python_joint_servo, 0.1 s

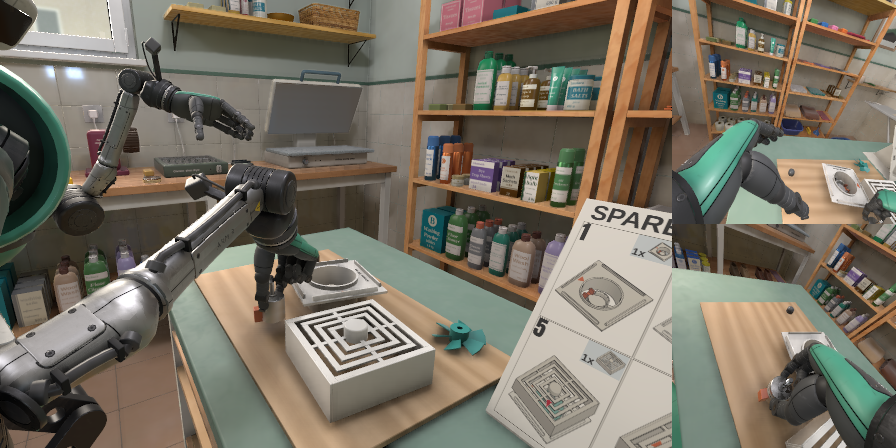R joints -36 61 44 137 79 -65 7, 359 -292 64, -8 16 -98, 93 36 -2, 20, tips 15 22 125, 15 70 126, 6 44 69, -10 40 61, -21 40 55. L joints 52 16 -15 120 53 -88 59, 492 7 298, -2 -78 -63, -99 11 -11, 96, tips 15 12 123, 21 -106 124, 4 -106 125, -13 -107 122, -28 -104 102. Torso joints 240. Camera 18 -710 338, 73 62 -28, 65 -76 1
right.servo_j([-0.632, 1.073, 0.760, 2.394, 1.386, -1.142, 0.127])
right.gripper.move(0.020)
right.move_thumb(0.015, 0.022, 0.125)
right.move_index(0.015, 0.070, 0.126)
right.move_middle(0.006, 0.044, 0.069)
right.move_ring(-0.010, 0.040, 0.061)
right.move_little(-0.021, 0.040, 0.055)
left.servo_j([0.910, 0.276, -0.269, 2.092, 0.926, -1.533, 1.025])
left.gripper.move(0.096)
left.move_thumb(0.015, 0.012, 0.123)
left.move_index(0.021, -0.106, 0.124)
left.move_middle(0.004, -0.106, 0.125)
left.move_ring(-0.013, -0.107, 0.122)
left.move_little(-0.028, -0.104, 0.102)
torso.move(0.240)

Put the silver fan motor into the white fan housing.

right.servo_j([-0.609, 1.081, 0.796, 2.403, 1.421, -1.184, 0.142])
right.gripper.move(0.005)
right.move_thumb(0.015, 0.030, 0.123)
right.move_index(0.016, 0.061, 0.124)
right.move_middle(0.006, 0.043, 0.066)
right.move_ring(-0.010, 0.040, 0.059)
right.move_little(-0.021, 0.041, 0.053)
